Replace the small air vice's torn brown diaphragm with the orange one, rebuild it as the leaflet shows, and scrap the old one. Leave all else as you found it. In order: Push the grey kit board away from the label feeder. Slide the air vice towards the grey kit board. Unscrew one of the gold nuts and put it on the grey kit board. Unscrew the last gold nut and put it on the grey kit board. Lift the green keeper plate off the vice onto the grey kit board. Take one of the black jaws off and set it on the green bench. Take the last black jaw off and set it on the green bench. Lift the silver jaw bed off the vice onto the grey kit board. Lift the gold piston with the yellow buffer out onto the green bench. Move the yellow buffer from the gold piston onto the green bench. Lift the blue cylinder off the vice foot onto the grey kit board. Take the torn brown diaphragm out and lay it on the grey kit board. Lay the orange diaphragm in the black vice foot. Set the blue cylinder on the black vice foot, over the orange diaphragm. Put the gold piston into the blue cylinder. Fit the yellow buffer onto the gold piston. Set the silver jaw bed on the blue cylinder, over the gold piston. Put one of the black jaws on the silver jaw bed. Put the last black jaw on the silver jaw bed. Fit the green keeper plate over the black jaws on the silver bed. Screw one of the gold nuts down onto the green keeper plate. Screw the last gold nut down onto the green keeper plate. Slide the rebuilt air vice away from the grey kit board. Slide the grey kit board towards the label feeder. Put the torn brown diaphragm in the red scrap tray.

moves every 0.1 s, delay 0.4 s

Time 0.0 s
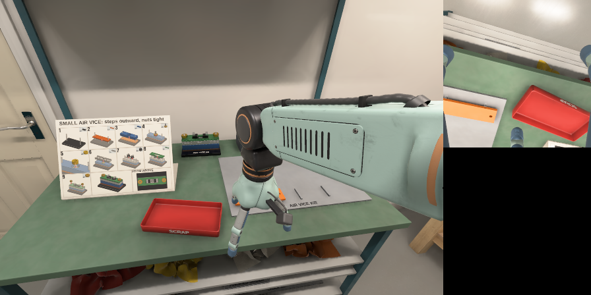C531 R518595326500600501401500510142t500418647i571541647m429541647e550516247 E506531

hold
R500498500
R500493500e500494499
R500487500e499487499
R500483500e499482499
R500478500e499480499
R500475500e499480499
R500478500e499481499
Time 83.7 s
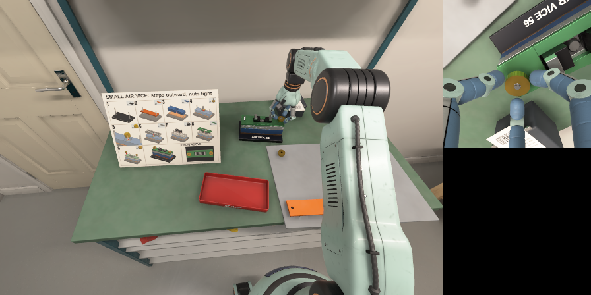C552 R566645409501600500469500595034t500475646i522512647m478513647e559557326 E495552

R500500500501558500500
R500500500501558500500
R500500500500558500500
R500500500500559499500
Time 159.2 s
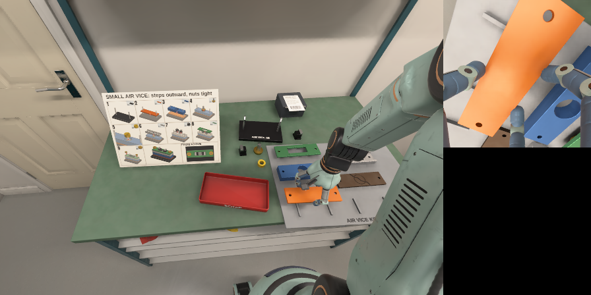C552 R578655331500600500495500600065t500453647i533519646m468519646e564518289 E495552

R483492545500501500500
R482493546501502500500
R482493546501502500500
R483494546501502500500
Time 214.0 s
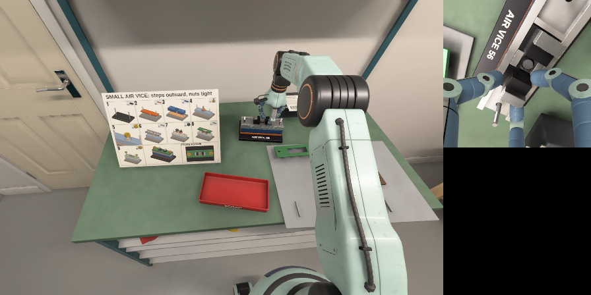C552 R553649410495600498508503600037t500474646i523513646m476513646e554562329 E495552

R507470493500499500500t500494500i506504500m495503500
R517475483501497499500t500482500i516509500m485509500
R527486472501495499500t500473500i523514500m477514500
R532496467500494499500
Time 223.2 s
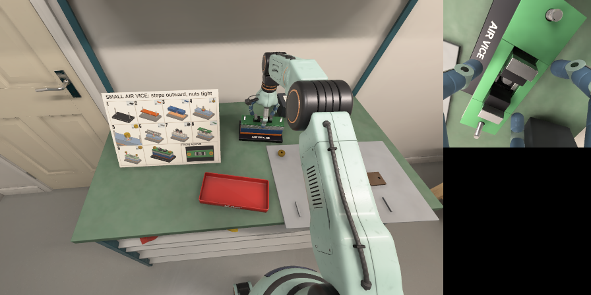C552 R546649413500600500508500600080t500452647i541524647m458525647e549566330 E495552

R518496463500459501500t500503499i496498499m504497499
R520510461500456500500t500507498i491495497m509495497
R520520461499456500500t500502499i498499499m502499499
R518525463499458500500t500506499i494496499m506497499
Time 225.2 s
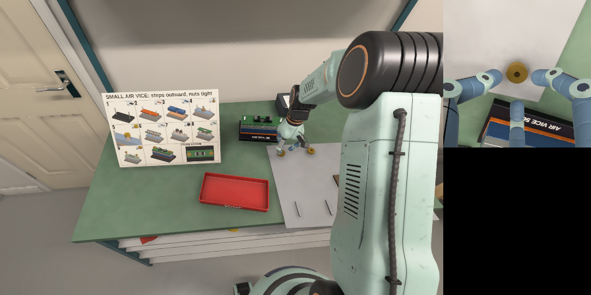C552 R565659377500600500402500521039t500472647i523513646m476514647e558537313 E495552

Rt500506500i496498500m504498500
Rt500506500i496498500m504497500
Rt500500499i496497500m504497500
R500501500t500504498i497498498m503498498
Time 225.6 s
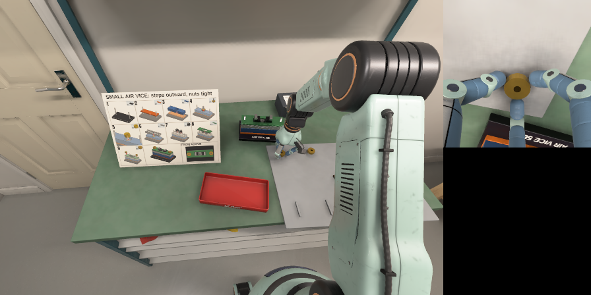C552 R565666377500600500402500521031t500477647i520512646m479512647e559541316 E495552

Rt500507497i493495496m507496496
Rt500511496i489494494m511494494
R500499500
R500497500
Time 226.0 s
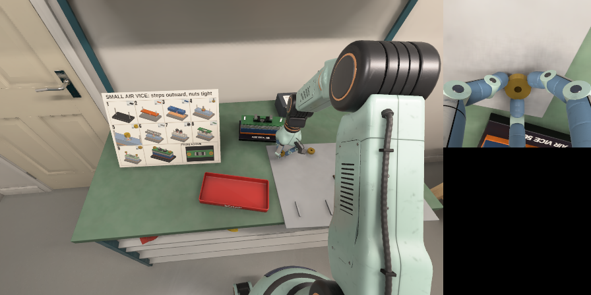C552 R565666377500600500402500521027t500479647i518511647m481511647e559541317 E495552

R499489500i490493495
R498477501500499500500
R495466505500494500500
R490458510499486500500
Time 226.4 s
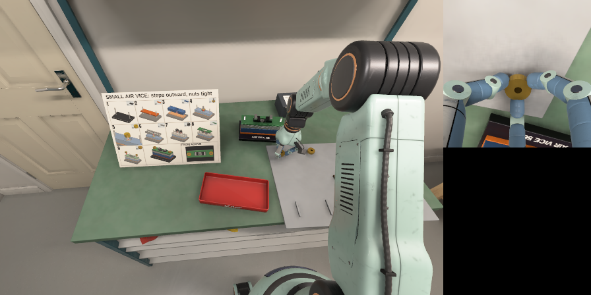C552 R565666377500600500402500521024t500481647i518511646m482511646e559541317 E495552

R483458517499477500500
R475463523500469500500
R469472528500462500500
R465481532500456500500
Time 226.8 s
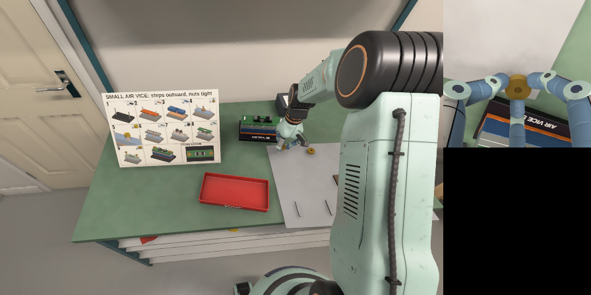C552 R563654378500600500401500514024t500481647i518511646m482511646e558537313 E495552

R463490534500453501500
R462496535501452501500
R463501534501452500500
R464504533501454500500
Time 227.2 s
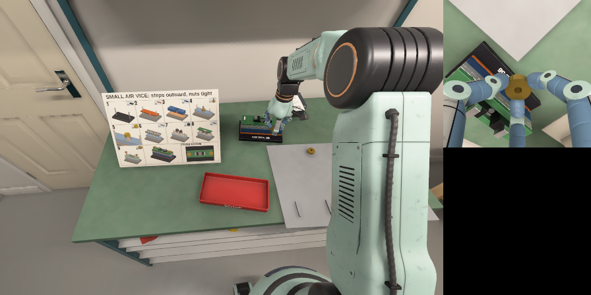C552 R551639389501600500407501463024t500481647i518511646m482511646e552535312 E495552

R468506529501460500500
R477506521501470500500
R487504512500482501500
R495502505500493501500
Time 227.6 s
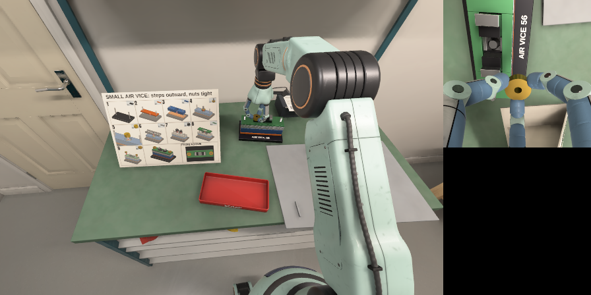C552 R534638404501600501456501410024t500481647i518511646m482511646e545547320 E495552

hold
hold
hold
R500504500501500500500
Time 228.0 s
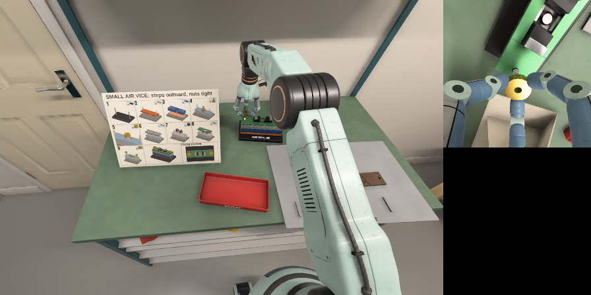C552 R526640411500600500493500400024t500481647i518511646m482511646e539561327 E495552

R500507500502500499500
R500508501
R500507500
hold
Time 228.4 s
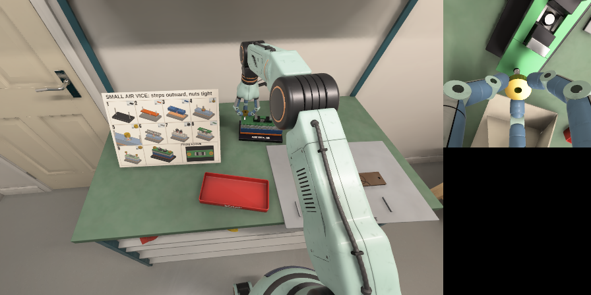C552 R526640412500600501493501400024t500481647i518511646m482511646e539561327 E495552

R500501500
hold
hold
R500506500498500501500
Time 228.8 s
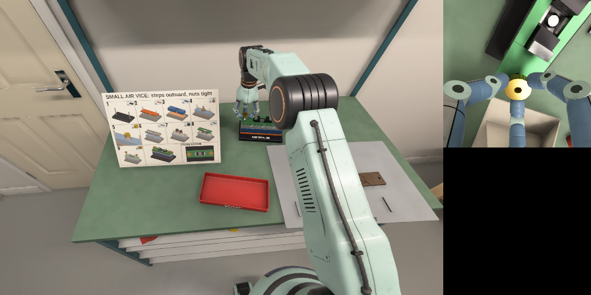C552 R526644412501600503493503400024t500481647i518511646m482511646e539561327 E495552

R500510500497504501500
R500508500498525500500
R500502500500547500500
R500502499500557500500
R500502499500559500500
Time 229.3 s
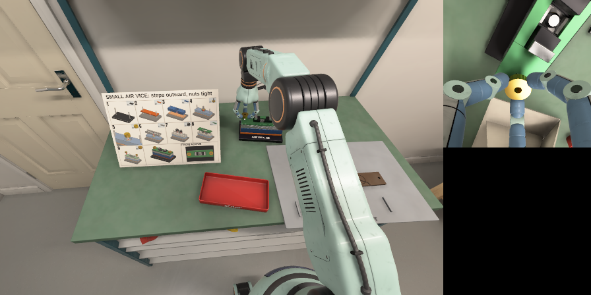C552 R526645412501600502493502400024t500481647i518511646m482511646e539562328 E495552

R499502500500558499500
R499501500500559499500
R499501500500559500500
R499502500500559500500
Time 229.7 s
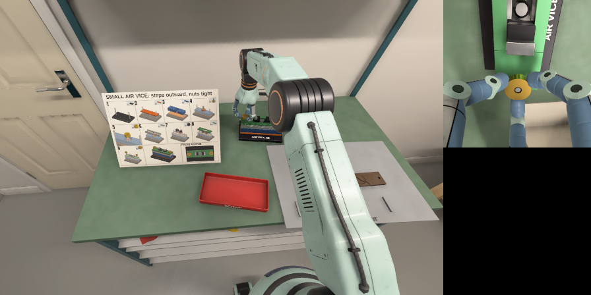C552 R526646412500600500438500421024t500481647i518510646m482511646e539564329 E495552

R499502500500559500500
R499501500500558500500
R499501500500558500500
R499502501500559499500
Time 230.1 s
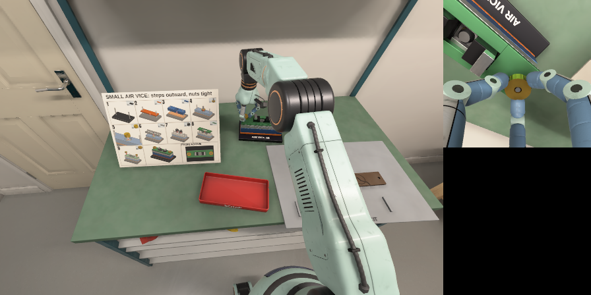C552 R526646412500600500400500499024t500481647i518510646m483511646e539564329 E495552

R499502501500559499500
R500501501500558500500
R500501501501558500500
R500502501501559499500i489495495m509493496
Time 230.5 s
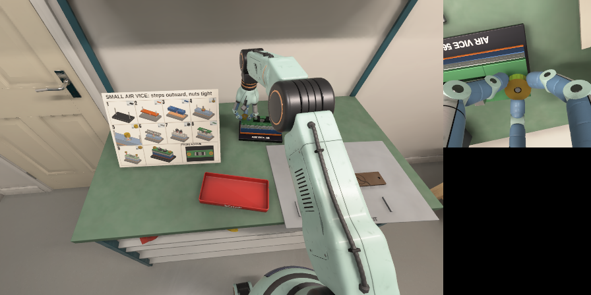C552 R526646412500600500437500577024t500481647i518510646m483511646e539564329 E495552

R500502501500559499500
R500501501500559500500
R500501501500559500500
R501502500500559499500
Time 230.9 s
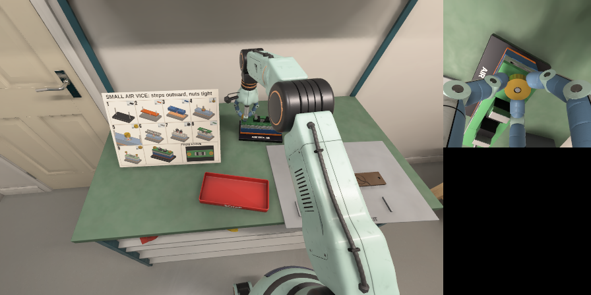C552 R526646412500600500521500598024t500481647i518510646m483511646e539564329 E495552

R501502500500558499500
R500501500501559499500
R501501500500559499500
R501502500500558499500
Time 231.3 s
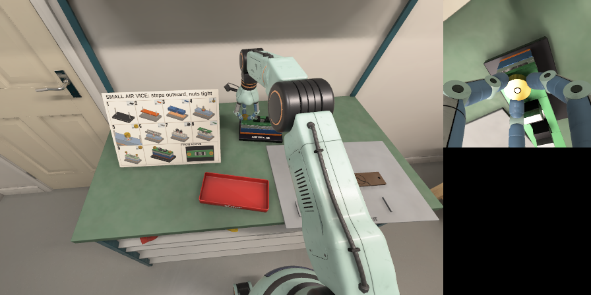C552 R526646412500600500590500544024t500481647i517510646m482510646e539565329 E495552

R500502500500558499500
R500501500500555499500t500507497i493496497m508496497
R500502500500534500500t500502499i497498499m503498499
R500501500500506500500t500499500i501500500m499500500
